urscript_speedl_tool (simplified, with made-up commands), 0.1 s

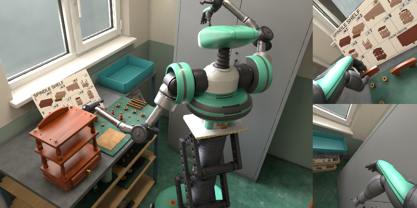R 335 541 1694, 0 100 0, -28 0 96, 96, tips 15 -12 123, 21 106 124, 4 106 125, -13 107 122, -28 104 102. L -432 1010 1244, -16 98 8, 87 18 -45, 6, tips 17 -41 120, 22 -62 124, 4 -61 122, -10 -40 66, -22 -39 59. Base. Camera 1112, 2 57 82, 100 -3 0

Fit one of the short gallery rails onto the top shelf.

right: speedl(in_tool([0.000, 0.000, 0.000, 0.00, 0.00, 0.00]), a=5)
right: rq_move(0)
right: set_thumb([0.000, 0.000, 0.000])
right: set_index([0.000, 0.000, 0.000])
right: set_middle([0.000, 0.000, 0.000])
right: set_ring([0.000, 0.000, 0.000])
right: set_little([0.000, 0.000, 0.000])
left: speedl(in_tool([-0.013, -0.051, -0.174, 0.39, -0.21, -0.43]), a=5)
left: rq_move(255)
left: set_thumb([0.000, 0.000, 0.000])
left: set_index([0.000, 0.000, 0.000])
left: set_middle([0.000, 0.000, 0.000])
left: set_ring([0.000, 0.000, 0.000])
left: set_little([0.000, 0.000, 0.000])
set_base([0.000, 0.000, 0.00])
